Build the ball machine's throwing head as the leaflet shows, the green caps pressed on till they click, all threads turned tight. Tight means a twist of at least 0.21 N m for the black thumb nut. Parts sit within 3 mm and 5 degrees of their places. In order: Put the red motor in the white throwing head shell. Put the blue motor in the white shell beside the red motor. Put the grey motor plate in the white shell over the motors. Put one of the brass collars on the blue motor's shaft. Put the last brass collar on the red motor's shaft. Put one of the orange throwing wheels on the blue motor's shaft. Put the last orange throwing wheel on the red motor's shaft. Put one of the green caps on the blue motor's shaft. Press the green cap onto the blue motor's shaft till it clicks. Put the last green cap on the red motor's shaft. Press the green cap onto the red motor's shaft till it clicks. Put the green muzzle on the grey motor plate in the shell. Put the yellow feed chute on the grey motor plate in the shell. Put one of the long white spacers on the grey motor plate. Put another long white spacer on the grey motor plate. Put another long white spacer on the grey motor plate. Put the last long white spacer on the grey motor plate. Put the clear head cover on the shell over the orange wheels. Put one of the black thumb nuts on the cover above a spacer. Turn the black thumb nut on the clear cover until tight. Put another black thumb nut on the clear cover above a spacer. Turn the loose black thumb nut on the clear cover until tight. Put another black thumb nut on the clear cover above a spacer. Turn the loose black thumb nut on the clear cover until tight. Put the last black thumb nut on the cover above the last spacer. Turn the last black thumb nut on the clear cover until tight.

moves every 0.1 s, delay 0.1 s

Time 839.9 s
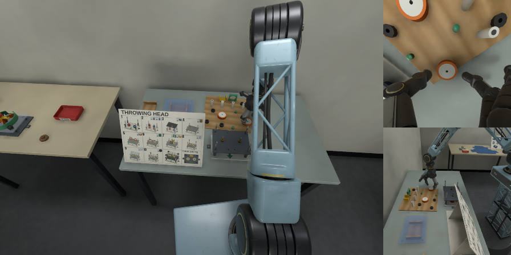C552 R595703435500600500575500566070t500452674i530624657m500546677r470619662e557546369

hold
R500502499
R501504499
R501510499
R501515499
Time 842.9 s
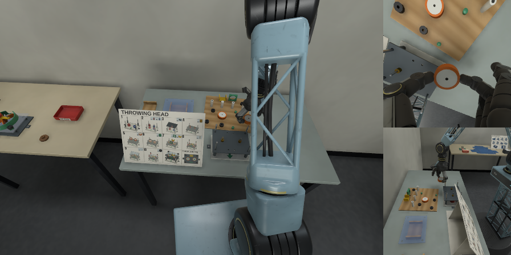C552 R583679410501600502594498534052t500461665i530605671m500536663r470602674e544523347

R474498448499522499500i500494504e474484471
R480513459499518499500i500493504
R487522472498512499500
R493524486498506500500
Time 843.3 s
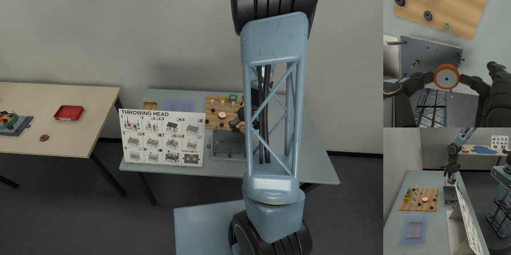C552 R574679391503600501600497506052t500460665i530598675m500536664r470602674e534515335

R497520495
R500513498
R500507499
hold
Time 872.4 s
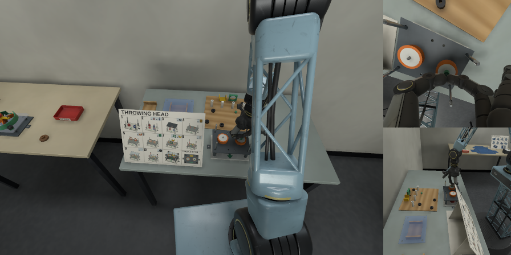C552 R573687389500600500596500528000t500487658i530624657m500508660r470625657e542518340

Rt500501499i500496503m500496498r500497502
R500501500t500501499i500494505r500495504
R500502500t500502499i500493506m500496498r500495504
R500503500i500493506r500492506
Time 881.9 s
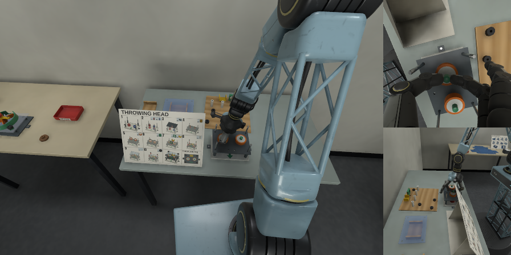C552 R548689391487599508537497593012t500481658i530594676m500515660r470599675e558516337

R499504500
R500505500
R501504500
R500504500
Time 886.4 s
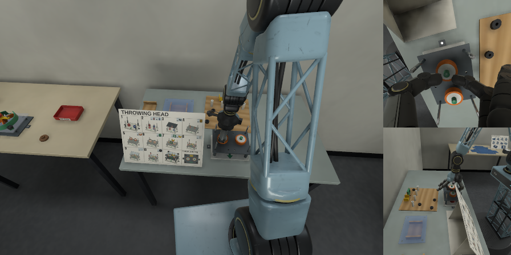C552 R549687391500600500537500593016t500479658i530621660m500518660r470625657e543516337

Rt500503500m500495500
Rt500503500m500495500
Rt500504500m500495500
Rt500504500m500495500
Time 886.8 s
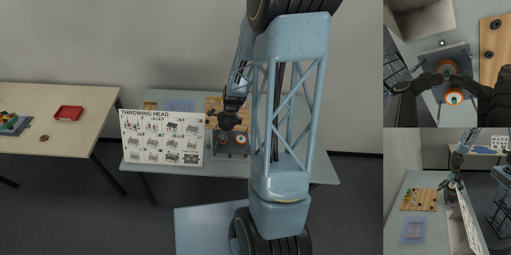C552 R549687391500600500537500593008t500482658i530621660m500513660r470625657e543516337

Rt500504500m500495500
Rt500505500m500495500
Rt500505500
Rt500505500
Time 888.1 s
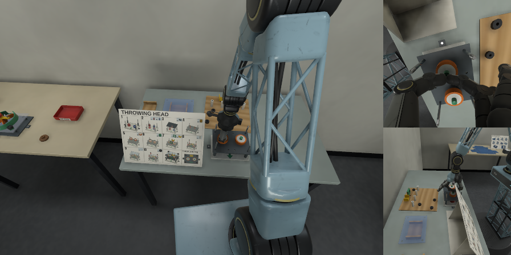C552 R549688391500600500537500593000t500487658i530617663m500507660r470614666e543516338

R500505500i500497502r500499501
R500506500t500510494m500484490r500499500
R500508499t500517489i500497502m500473480r500498501
R500510499t500521486i500493504m500468474r500496503
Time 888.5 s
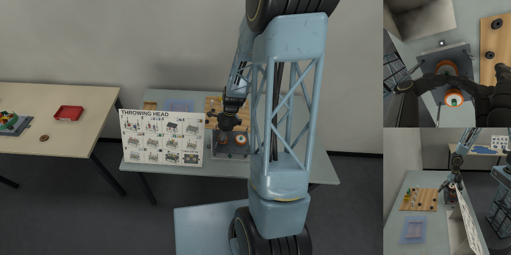C552 R549689392500600500537500593000t500489656i530612667m500506658r470611667e543517339

R500511499t500520488i500492505m500469477r500492505
R500513499t500519489i500492505r500492505
R501515499i500492505r500495503
R501516499i500493504r500495503
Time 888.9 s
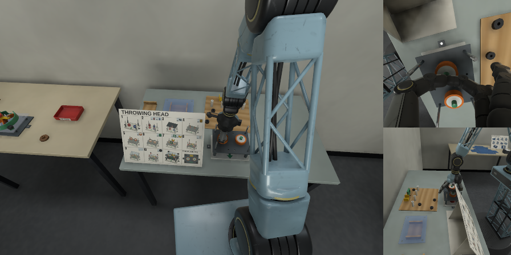C552 R549690392500600500537500593000t500490654i530604672m500506656r470605672e543518340

R501517499r500495502
R501518499m500469480r500496502
Ri500498500r500497501
R501518499t500519491r500496501
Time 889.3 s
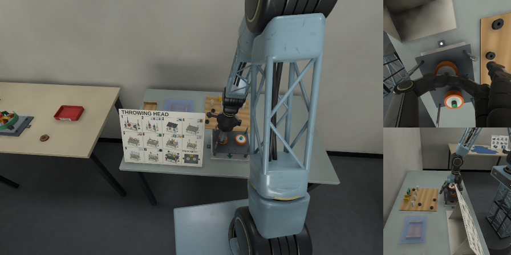C551 R549690392500600501537500593000t500490653i530598675m500506655r470599675e543518341

Ri500498500
Ri500498501r500497501
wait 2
R501508499t500518491i500501500m500470481
R501497499t500510496i500509496m500481490r500509496
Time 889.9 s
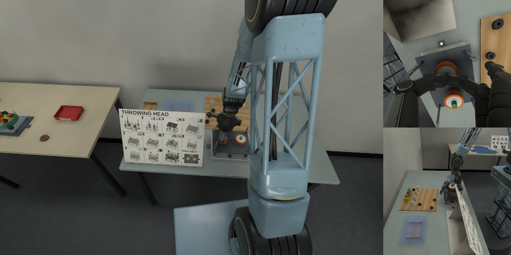C551 R549690392500600500537500593000t500490653i530595676m500506655r470595676e543518341

R501492499t500495501i500520489m500502500r500520489
R501487499t500486503i500521487m500516503r500528482
R500482500i500516489m500517502r500522484
R500480500i500513490
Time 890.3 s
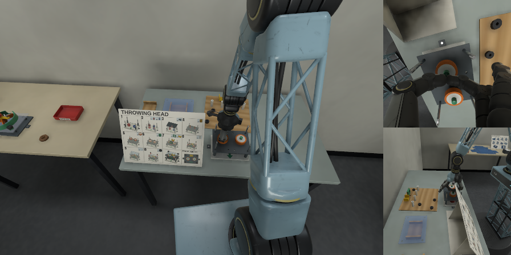C552 R549686391500600500537500593006t500483656i530613666m500512658r470617664e543515335

R500480500i500509492m500507501
R500482500
R500489500i500502498
Rt500499500
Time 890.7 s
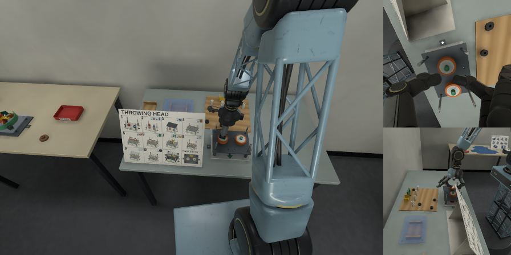C552 R549679391500600500537500593023t500476658i530622660m500522660r470624657e543511330

Ri500503497
Ri500505496
R500500500t500499501m500501501
Rt500492508m500508507
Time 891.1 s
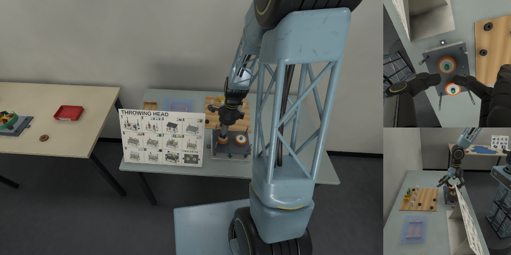C552 R549678391500600500537500593024t500475658i530621660m500522660r470625657e543511329

Rt500474518m500529518
Rt500449520m500552519
Rt500446513m500558511
Rt500454502m500541501
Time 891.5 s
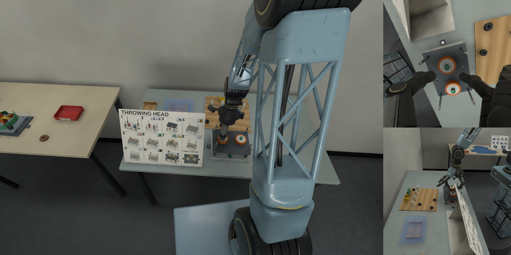C552 R549678391500600500537500593071t500454674i530623658m500548677r470625657e543511329

Rm500521497
Rt500487497
hold
R500500501t500500499i500501499m500499500
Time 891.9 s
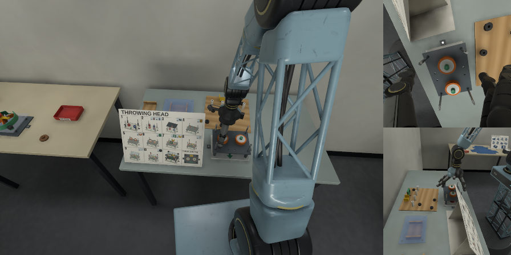C552 R549678391500600500537500593152t500410677i530623658m500589678r470625657e543511329

R501498503500498500500t500505500m500495500
R502495507500496500500t500508500m500491500
R504496514500492500500t500510499m500490499
R506499521500489500500t500510499i500502498m500489499
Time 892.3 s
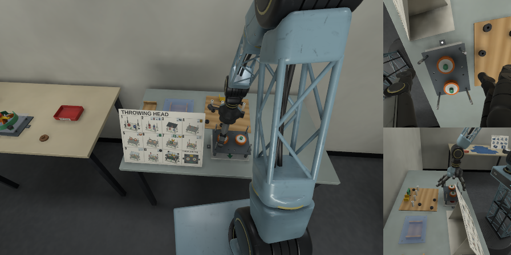C552 R549677393500600500534500594149t500413677i530623659m500585679r470625657e544511329

R509503528500485500500t500509499m500490499
R511504533500482500500t500507500m500489500
R511505535500481500500t500506500m500489500
R511505536501481500500t500506500m500489500
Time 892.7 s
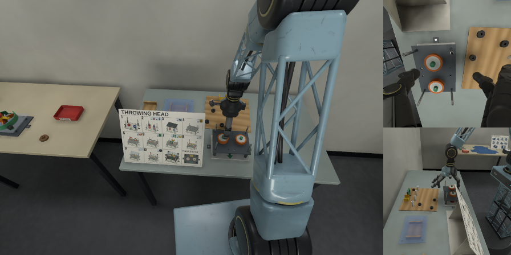C552 R553677405500600499510501599122t500424676i530622660m500570678r470625657e548516338

R510506535501481500500t500507499m500489500
R511505535501481500500t500508499m500488500
R511505535500481500500t500508500m500488501
R511506535500481500500t500509500m500488500
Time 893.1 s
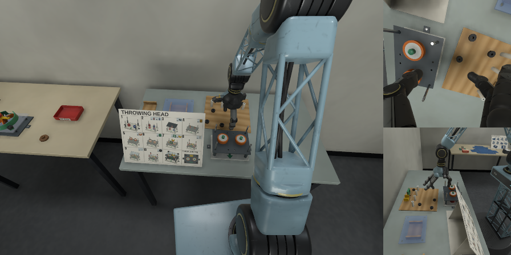C552 R557679419500600500485500599104t500431676i530622660m500558678r470625657e553521345

R511506535501481500500t500509500m500495500
R510505535501481500500t500509500m500495500
R511505535501481500500t500509500m500496500
R511506535501481500500t500510500
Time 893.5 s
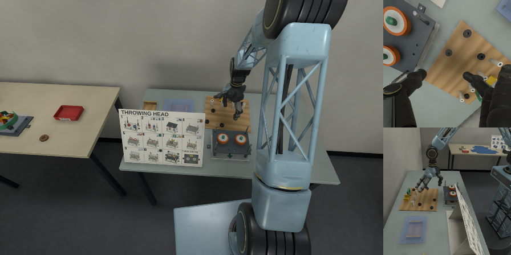C552 R562682433500600499458501591085t500440676i530622660m500549678r470625657e559529354

R511506535501481501500t500510500
R511505535501481501500t500503500m500494499r500500501
R510505535501481500500t500514499i500500499m500476496r500497503
R511506535501481500500t500502500i500503497m500500501r500500501
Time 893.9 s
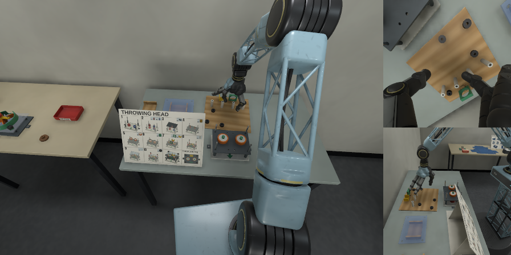C552 R567684448500600499434500575072t500450676i530622660m500544678r470625656e566538362

R510506535501481500500t500504500i500503497m500499500
R512505535501481500500t500498501i500503497m500513502
R510505535501481500500t500499500i500503497
R510506535501481500500r500502498
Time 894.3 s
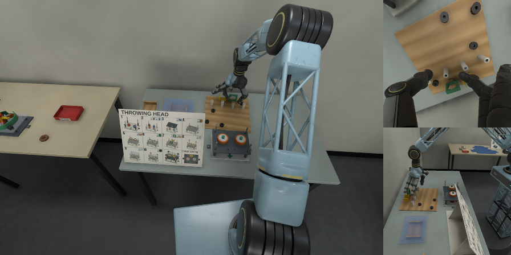C552 R572687465500600500413500550064t500454676i530619662m500541678r470623659e573552371

R511506535501481500500i500503497
R511506534500482500500i500506494
R509507529500484500500
R507508522501488500500
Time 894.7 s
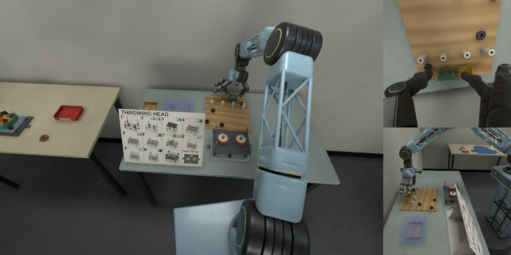C552 R576689478500600499404500528068t500453676i530618663m500544678r470623659e576563377

R505508514501492500500
R502508508501496500500
R500507504
R500504501
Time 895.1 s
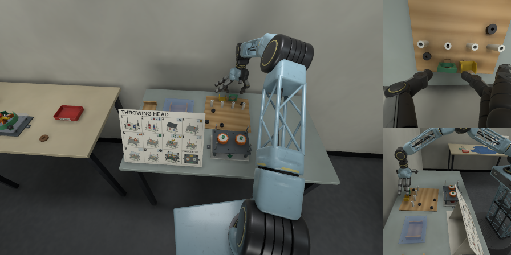C552 R578693485500600499401500514068t500453676i530619662m500544678r470623659e578573381

R500501500
hold
hold
hold
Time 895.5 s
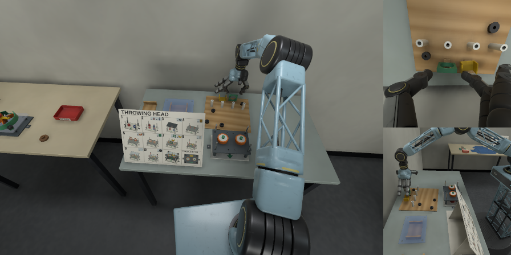C552 R578693485500600500401500515068t500453676i530619662m500544678r470623659e578573381

hold
R501501500
R501505500
R501514500
R500521500
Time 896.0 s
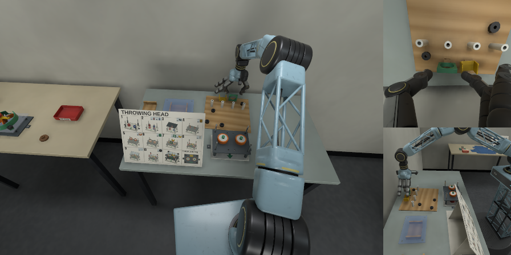C552 R579694485500600500401500515068t500453676i530619662m500544678r470623659e578573382

R499516500
hold
hold
hold
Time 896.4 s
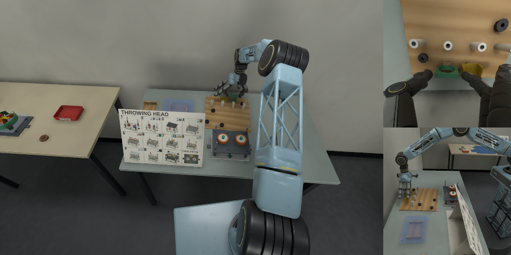C552 R578700485500600500401500515068t500453676i530619662m500544678r470623659e578577383

Rt500502500m500498500r500502498
Rt500505500m500495500
hold
Rt500505500m500495500
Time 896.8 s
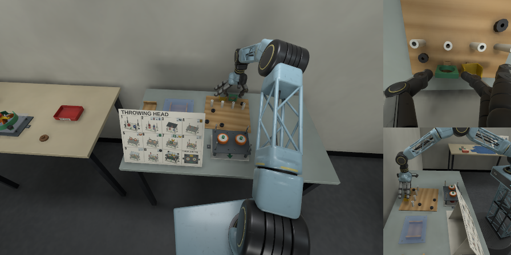C552 R578700485500600500401500515065t500454676i530619662m500543678r470622659e578576383

Rt500505500m500495500
Rt500505500m500495500
Rt500505500m500494500
Rt500501500m500499500
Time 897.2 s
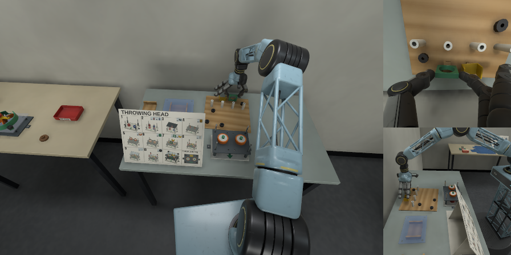C552 R578700485500600500401500515054t500460676i530619662m500537678r470622659e578576383

Rt500503499i500505496m500494498r500502498
Rt500505499i500502499m500490498r500498501
Rt500508499i500497503m500487497r500494505
R500500500500499500500t500508498i500492506r500492506
Rt500509498i500492506m500488497r500493505
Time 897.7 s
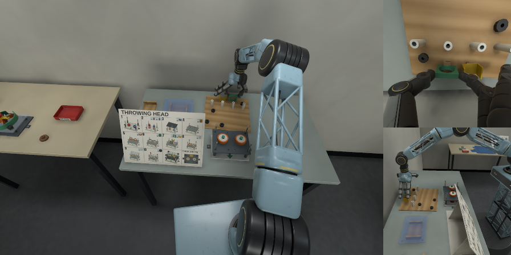C552 R578700485500600500401500515052t500461676i530620661m500535678r470617663e578576383

Ri500492506r500495503
Ri500492505r500499501
Ri500492505r500501499
hold
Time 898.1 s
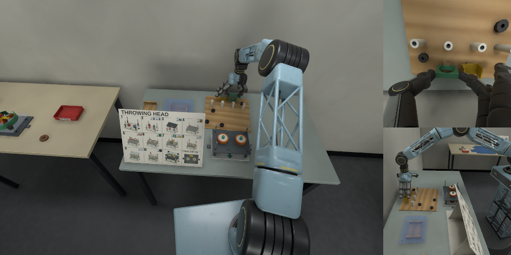C552 R578700485500600500401500514051t500461676i530610668m500536678r470605672e578577383

Ri500494503m500487497
R500498500i500494503
R500492500
R500484499i500494503
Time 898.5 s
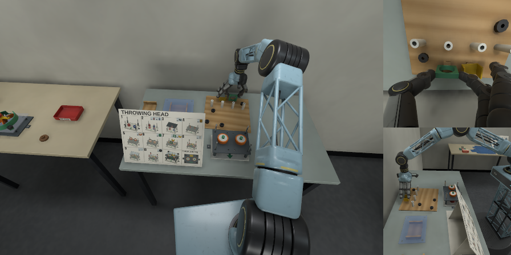C552 R578700485500600500401500514051t500461676i530602673m500536678r470603674e578576383

R500473494
R498466487
R495466472i500497501e505457477
R492471456e506449470
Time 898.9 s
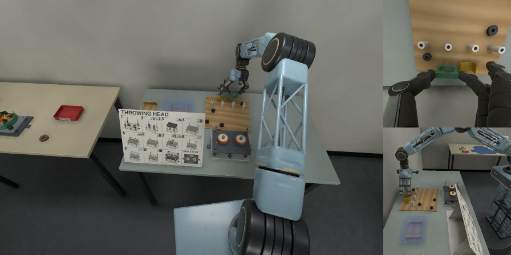C552 R578688481500600500401500514051t500461676i530597676m500536678r470603674e579563377

R491477445500499500500e503446466
R490481441e500448464
R489483440499499500500e499453464
R491484440
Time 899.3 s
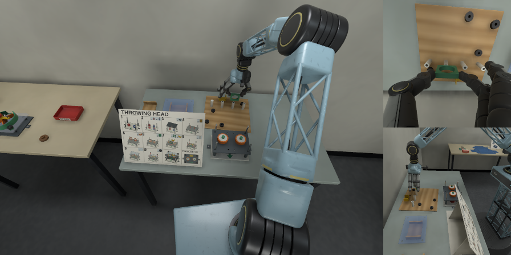C552 R574680462500600501401500513051t500461676i530595676m500536678r470603674e579546365

R490484440499499500500
R490484440499499500500
R490483440498499500500
R491484440498499500500
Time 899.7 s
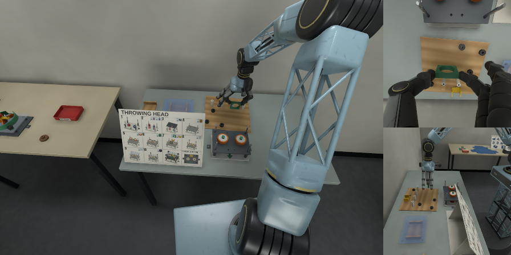C552 R570673437501600502401500512051t500461676i530595676m500536678r470603674e577528349

R490487440
R490490439499499501500
R490497439499498501500
R490505439
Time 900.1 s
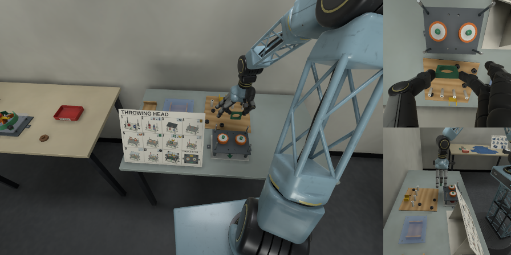C552 R566667411500600501401500510051t500461676i530595676m500536678r470603674e573514331

R490515441
R491522444499499500500
R493526455
R495525467
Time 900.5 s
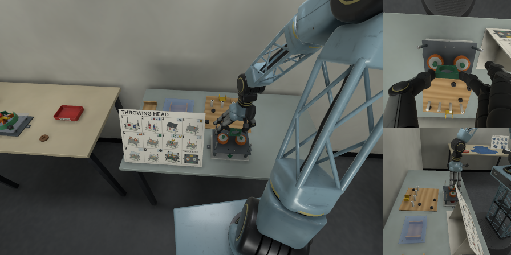C552 R561673387500600501400500508051t500461676i530595676m500536678r470603674e569508321

R497523480
R498519490
R499513496
R499508499
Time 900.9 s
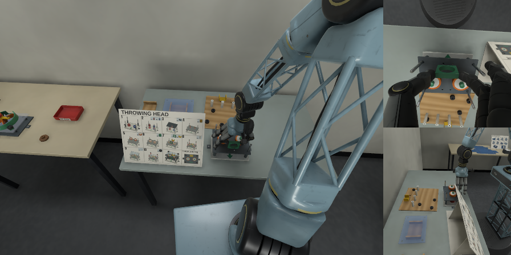C552 R560682377500600501400500508051t500461676i530595676m500536678r470602674e569510325

hold
hold
hold
hold
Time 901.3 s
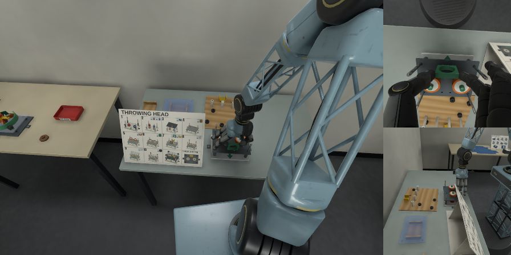C552 R559684376500600500400500508051t500461676i530595676m500536678r470602674e568511327

hold
R500500500501500500500
R499500500502501500500
R499502500
R499503500
R500504500
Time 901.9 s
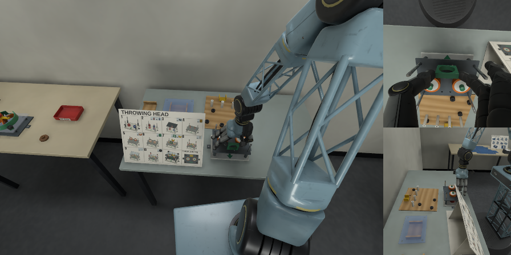C552 R559685377500600502400500509051t500461676i530595676m500536678r470602674e568511327

R500504500
R500504500
R500505500
R500505500
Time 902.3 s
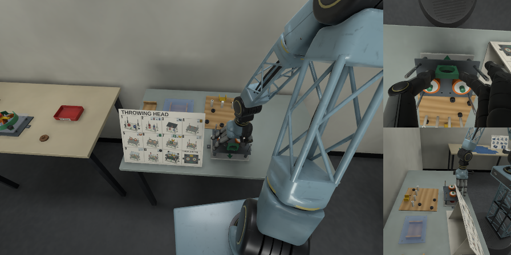C552 R559686377500600502400500509051t500461675i530595676m500535678r470602674e568512328

hold
hold
hold
hold
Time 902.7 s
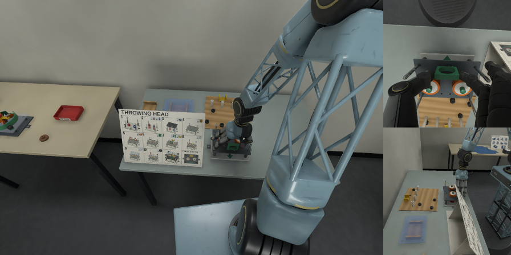C552 R559687377500600502400500509051t500461675i530595676m500535678r470602674e568512329

hold
R500498500
R500496500
R500494500
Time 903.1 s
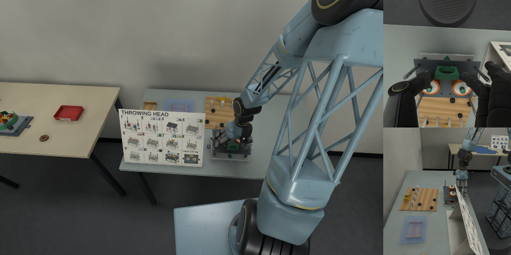C552 R559687376500600502400500509051t500461675i530595676m500535678r470602674e568512329

R500494500
R500497500500500501500
R500499499500500502500
R500502499500500502500
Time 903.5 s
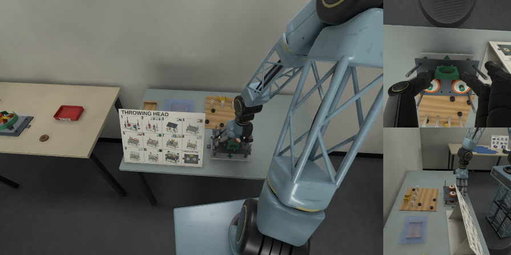C552 R559685376499600502400499509051t500461675i530595676m500535678r470602674e568511327

R501505499
R500506500
R500505500
R500504500
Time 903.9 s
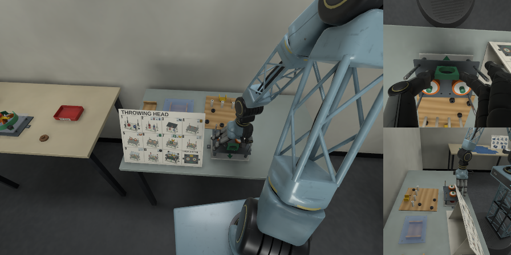C552 R559687376498600502400498509051t500461675i530595676m500535678r470602674e570512328

R500504500
hold
hold
hold
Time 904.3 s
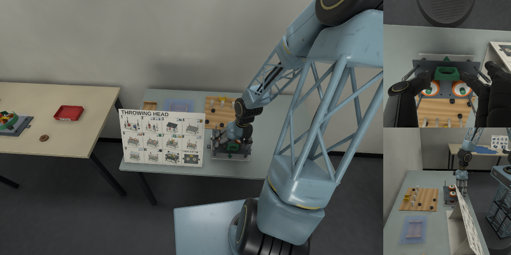C552 R559688376498600502400498509051t500461675i530595676m500535678r470602674e570513329

hold
hold
R500498500
R500496500
R500495500
